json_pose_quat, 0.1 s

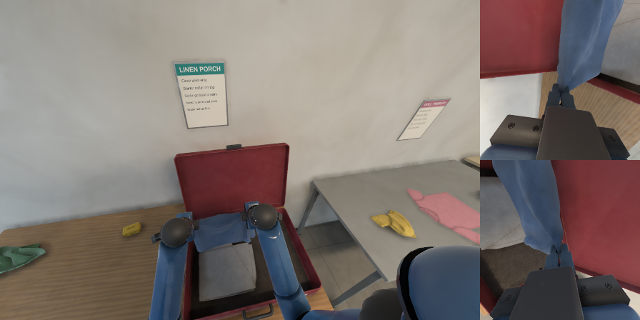R 502 -129 375, 59 9 -81, 81 -4 58, 8. L 505 106 374, 58 -1 -81, -81 1 -58, 8. Base. Head -12 38. Camera 115 -19 985, 77 -16 -62, -21 -98 0
{"right": {"position": [0.502, -0.129, 0.375], "rotation": [0.184, 0.677, 0.666, 0.252], "gripper": 0.008}, "left": {"position": [0.505, 0.106, 0.374], "rotation": [0.215, -0.667, 0.679, -0.219], "gripper": 0.008}, "base": [0.000, 0.000, 0.000], "head": [-0.208, 0.662]}

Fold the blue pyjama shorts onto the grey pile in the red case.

{"right": {"position": [0.506, -0.129, 0.373], "rotation": [0.183, 0.678, 0.667, 0.250]}, "left": {"position": [0.510, 0.106, 0.373], "rotation": [0.214, -0.668, 0.679, -0.218], "gripper": 0.007}, "head": [-0.206, 0.662]}
